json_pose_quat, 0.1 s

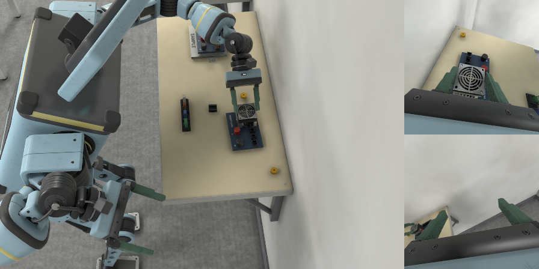R 289 -451 341, 85 -15 -51, -25 -96 -13, 110. L 568 49 73, 4 -81 -58, -100 -5 0, 59. Base. Camera 386 -881 1272, 2 57 -82, 100 -8 -3
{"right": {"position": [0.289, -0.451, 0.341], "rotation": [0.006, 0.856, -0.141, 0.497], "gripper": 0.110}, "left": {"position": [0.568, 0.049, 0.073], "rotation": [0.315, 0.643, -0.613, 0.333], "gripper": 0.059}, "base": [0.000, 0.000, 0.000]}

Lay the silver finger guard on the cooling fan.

{"right": {"position": [0.289, -0.451, 0.342]}, "left": {"position": [0.568, 0.050, 0.071], "gripper": 0.049}}
